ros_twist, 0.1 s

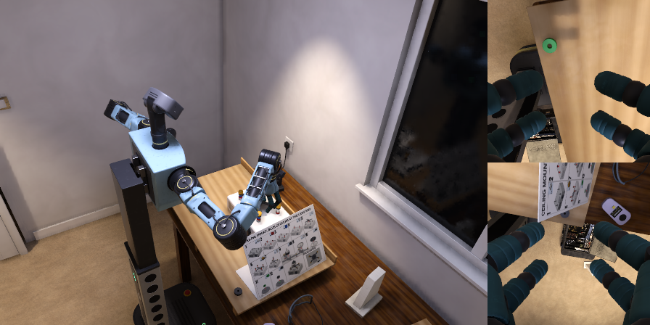R 335 -369 571, 0 0 -100, 20 -98 0, 38, tips 19 -27 131, 19 28 131, -19 27 131, -19 -27 131. L 228 406 262, 0 0 -100, 99 -16 0, 34, tips 19 25 110, 19 -25 111, -19 -26 111, -19 26 111. Base. Camera -323 -1265 1607, 42 68 -60, 86 -51 3

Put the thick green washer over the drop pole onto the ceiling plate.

right_twist: {linear: {x: 0.000, y: 0.000, z: 0.000}, angular: {x: 0.00, y: 0.00, z: 0.00}}
right_gripper: {position: 0.039}
right_thumb: {thumb_x: 0.000, thumb_y: 0.000, thumb_z: 0.000}
right_index: {index_x: 0.000, index_y: 0.000, index_z: 0.000}
right_middle: {middle_x: 0.000, middle_y: 0.000, middle_z: 0.000}
right_ring: {ring_x: 0.000, ring_y: 0.000, ring_z: 0.000}
left_twist: {linear: {x: -0.080, y: -0.052, z: -0.238}, angular: {x: 0.00, y: 0.00, z: 0.00}}
left_gripper: {position: 0.032}
left_thumb: {thumb_x: 0.000, thumb_y: 0.000, thumb_z: 0.000}
left_index: {index_x: 0.000, index_y: 0.009, index_z: -0.010}
left_middle: {middle_x: 0.000, middle_y: 0.000, middle_z: 0.000}
left_ring: {ring_x: 0.000, ring_y: 0.000, ring_z: 0.000}
cmd_vel: {linear: {x: 0.000, y: 0.000}, angular: {z: 0.00}}
